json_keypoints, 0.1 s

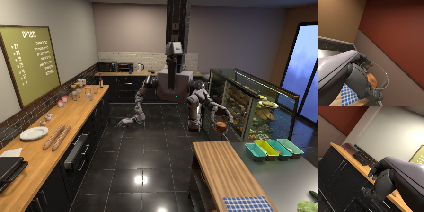R 289 -409 433, 41 -40 -82, 58 -58 57, 35, tips 15 22 124, 23 71 125, 5 71 125, -13 71 122, -33 72 109. L 558 424 826, 84 20 -50, 23 -97 0, 78, tips 15 0 124, 25 -92 126, 5 -93 125, -15 -91 122, -36 -86 109. Base. Camera 1495 382 1287, -87 -31 -39, -34 94 2
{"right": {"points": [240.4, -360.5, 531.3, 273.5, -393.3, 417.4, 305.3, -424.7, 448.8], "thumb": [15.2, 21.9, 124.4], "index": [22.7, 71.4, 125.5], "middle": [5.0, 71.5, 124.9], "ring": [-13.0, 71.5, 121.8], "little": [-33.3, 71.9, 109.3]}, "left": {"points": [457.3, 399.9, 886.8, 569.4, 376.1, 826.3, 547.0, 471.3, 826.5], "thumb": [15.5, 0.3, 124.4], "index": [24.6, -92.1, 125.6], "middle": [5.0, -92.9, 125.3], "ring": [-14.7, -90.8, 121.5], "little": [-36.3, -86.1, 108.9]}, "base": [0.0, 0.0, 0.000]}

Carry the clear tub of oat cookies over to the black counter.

{"right": {"points": [240.4, -360.7, 531.4, 273.4, -393.7, 417.6, 305.1, -425.1, 448.9], "thumb": [15.3, 22.6, 125.0], "index": [22.5, 71.7, 125.2], "middle": [5.0, 70.7, 125.3], "ring": [-13.3, 71.4, 121.8], "little": [-33.4, 71.7, 109.3]}, "left": {"points": [456.6, 400.0, 886.9, 567.1, 382.8, 826.6, 548.3, 463.9, 826.5], "thumb": [16.0, -12.3, 125.1], "index": [24.6, -85.6, 126.3], "middle": [5.0, -89.9, 125.2], "ring": [-15.0, -88.6, 121.6], "little": [-35.9, -86.2, 108.9]}, "base": [58.6, -27.0, -0.119]}
